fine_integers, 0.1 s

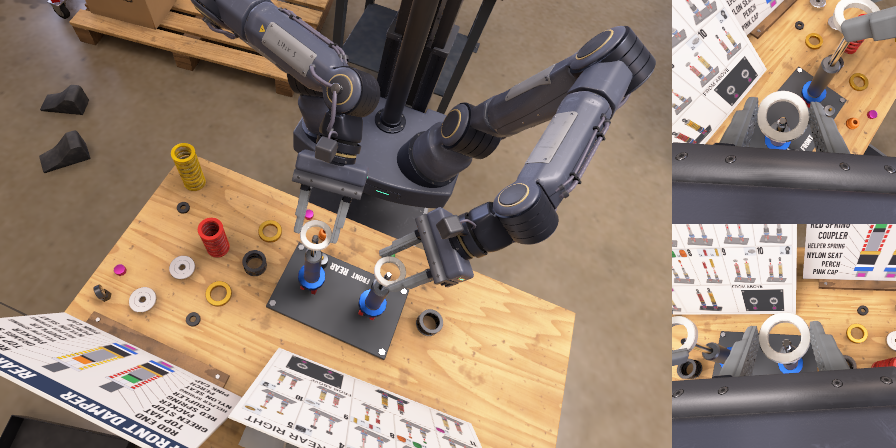R 512 0 294, 71 10 -70, 14 -99 0, 51. L 513 139 271, 40 -60 -70, -83 -56 0, 51. Base. Camera 799 99 916, -45 -11 -89, -39 92 8
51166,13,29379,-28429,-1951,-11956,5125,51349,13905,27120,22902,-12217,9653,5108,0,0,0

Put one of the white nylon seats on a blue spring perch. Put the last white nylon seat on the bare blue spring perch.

51000,-40,26006,-28418,-1945,-11965,4214,51316,13893,24143,22902,-12208,9664,4240,14,-1,0
